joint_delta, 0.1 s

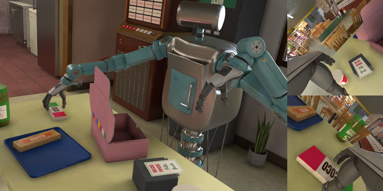R joints 60 40 -47 54 56 -49 4, 654 -408 38, 0 0 -100, 100 2 0, 72, tips 15 3 125, 21 90 126, 4 90 125. L joints 11 74 41 126 83 -103 25, 369 431 346, 0 0 -100, -100 0 0, 96, tips 15 12 123, 21 -106 124, 4 -106 125. Torso joints 296. Base. Camera 1044 1033 667, -52 -78 -34, -85 52 10

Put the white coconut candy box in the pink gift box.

R493487500474502521485499t500500500i500500500m500500500 B500500500
